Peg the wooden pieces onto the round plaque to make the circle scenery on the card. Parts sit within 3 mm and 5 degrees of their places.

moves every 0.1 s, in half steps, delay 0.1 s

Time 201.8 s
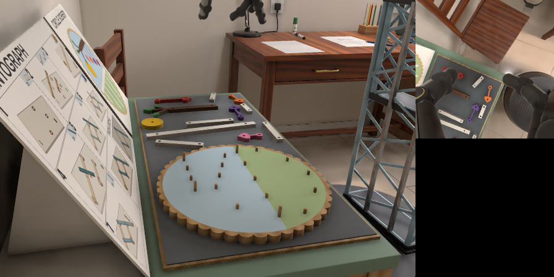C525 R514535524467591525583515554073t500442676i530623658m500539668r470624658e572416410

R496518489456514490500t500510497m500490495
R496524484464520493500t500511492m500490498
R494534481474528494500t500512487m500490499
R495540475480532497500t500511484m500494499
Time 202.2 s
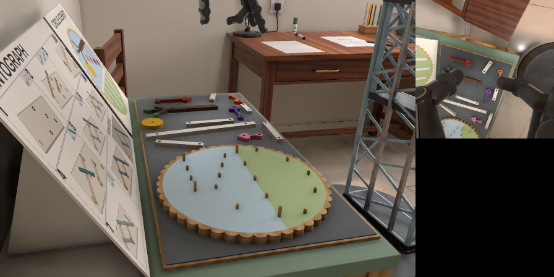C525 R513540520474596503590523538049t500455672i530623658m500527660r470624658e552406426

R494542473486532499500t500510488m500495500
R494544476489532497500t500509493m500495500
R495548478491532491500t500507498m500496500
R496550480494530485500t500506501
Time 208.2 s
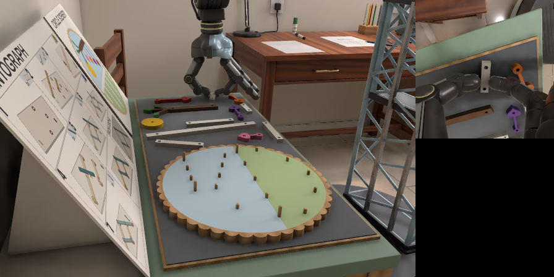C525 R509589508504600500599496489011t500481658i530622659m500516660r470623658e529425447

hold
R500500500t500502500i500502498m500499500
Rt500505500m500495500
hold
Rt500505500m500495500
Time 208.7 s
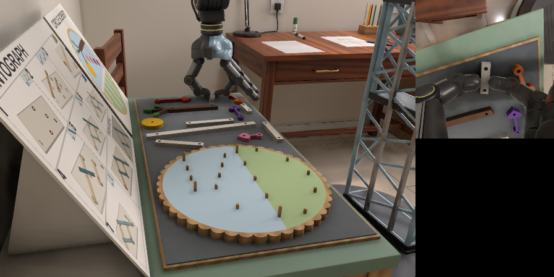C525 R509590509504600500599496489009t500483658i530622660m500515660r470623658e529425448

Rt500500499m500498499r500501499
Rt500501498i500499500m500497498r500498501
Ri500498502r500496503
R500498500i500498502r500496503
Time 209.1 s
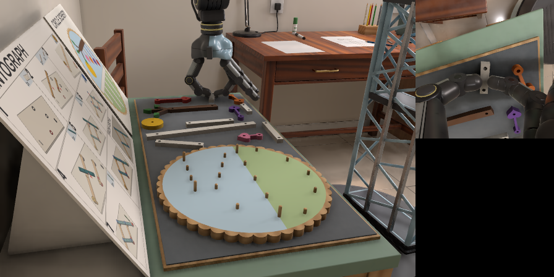C525 R509590509504600500599496489007t500484658i530621661m500514660r470622659e529425448

R500492500i500499500m500498499r500499501
R500484500
R500480500
R500476500i500494504
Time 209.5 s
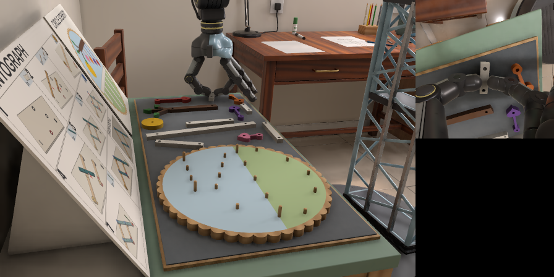C525 R509588509504600500599496489007t500483658i530616664m500513660r470615665e529424447

R500474500
hold
R502494499
hold
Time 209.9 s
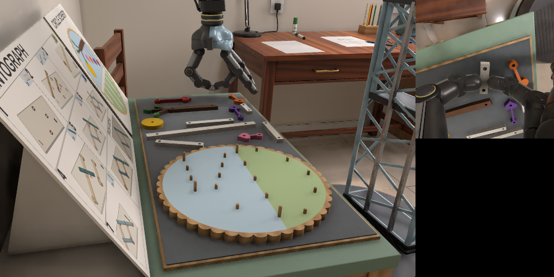C525 R509584509504600500599496489007t500483658i530611667m500513660r470617664e530420447

hold
R501486493498502501500
R502472483499504503500
R507464464498512513500
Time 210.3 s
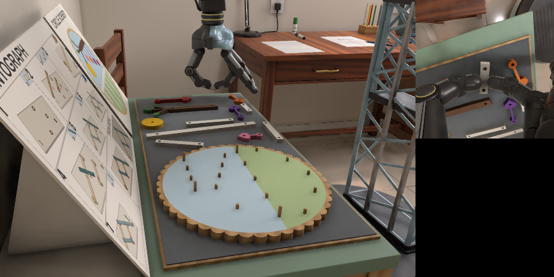C525 R509582508504600499599496489007t500483658i530611667m500513660r470617664e530418447

R513466445497522523500e546466447
R515470432493528529500e559478433
R518476426491530528500e564486430
R516482422488530523500
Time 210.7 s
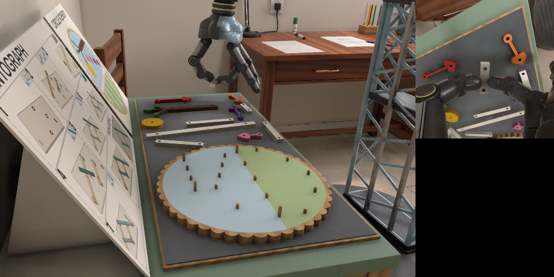C525 R511575497490599497596509475007t500483658i530611668m500514660r470617664e538411437

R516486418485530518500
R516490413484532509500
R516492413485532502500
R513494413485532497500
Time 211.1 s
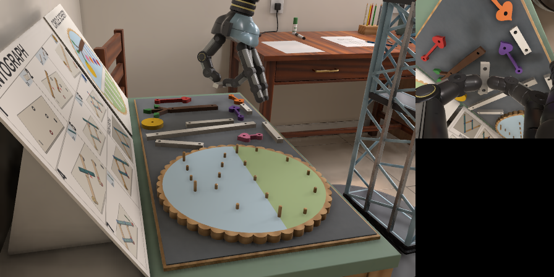C525 R515572480476597492586517451007t500483658i530611668m500514660r470617664e549407428

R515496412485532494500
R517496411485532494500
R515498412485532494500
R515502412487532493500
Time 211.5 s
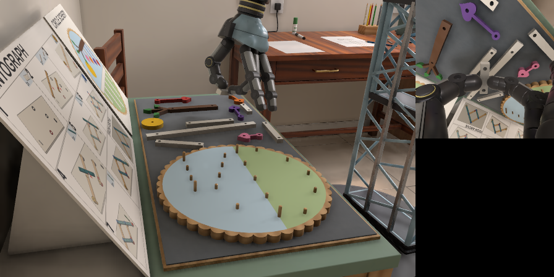C525 R518571461476596487571509431007t500483658i530611668m500514660r470617664e552398428

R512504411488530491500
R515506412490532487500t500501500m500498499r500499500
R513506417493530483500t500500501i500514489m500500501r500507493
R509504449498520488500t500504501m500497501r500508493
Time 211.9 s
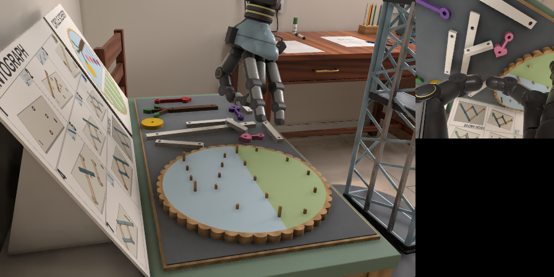C525 R522572441479597485553498415004t500485657i530611668m500512659r470617664e552392430

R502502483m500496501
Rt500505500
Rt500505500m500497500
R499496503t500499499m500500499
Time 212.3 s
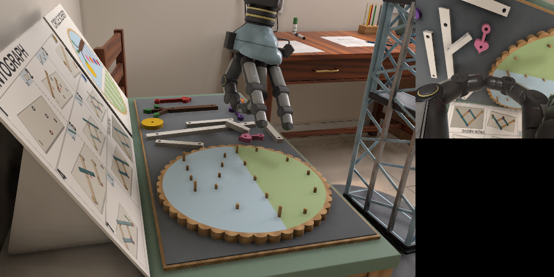C525 R523572435483597486545495411000t500488658i530624657m500509660r470625657e550391433

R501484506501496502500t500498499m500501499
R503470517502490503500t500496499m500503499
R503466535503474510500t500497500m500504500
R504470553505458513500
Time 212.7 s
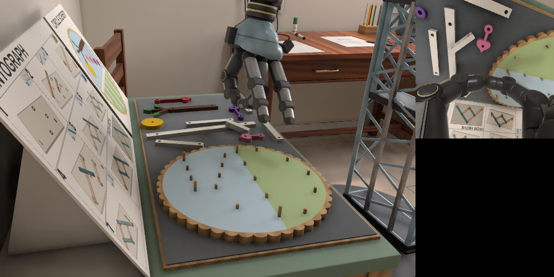C525 R523569436482597486548496412000t500487657i530624657m500510660r470625657e551388433

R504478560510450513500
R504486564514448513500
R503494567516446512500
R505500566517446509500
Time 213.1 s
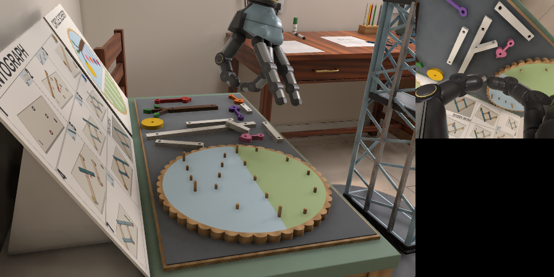C525 R523564449478596485575507434005t500485658i530624657m500513660r470625657e558388426

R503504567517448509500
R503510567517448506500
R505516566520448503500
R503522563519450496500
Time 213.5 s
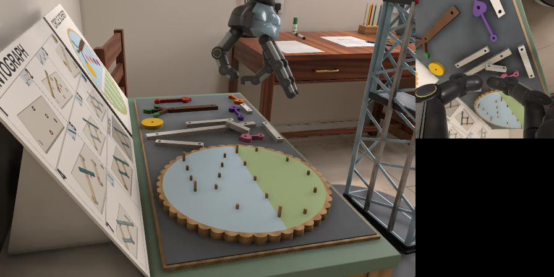C525 R524565463478597487594517470005t500485658i530624657m500513660r470625657e564398419

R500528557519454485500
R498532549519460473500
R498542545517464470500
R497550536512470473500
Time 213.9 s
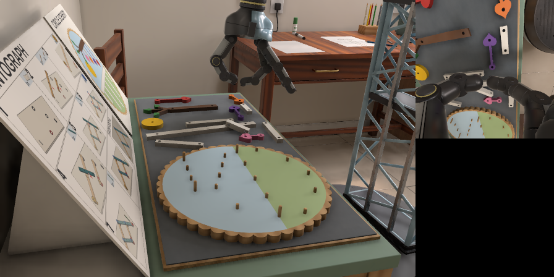C525 R525571475491599495599509507005t500485658i530624657m500513660r470625657e559406420

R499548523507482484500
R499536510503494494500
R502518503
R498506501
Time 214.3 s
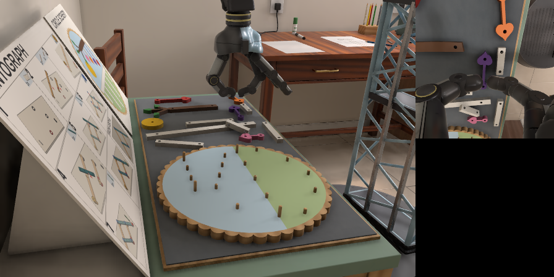C525 R525580481504600501597496522005t500485658i530624657m500513660r470625657e550413426

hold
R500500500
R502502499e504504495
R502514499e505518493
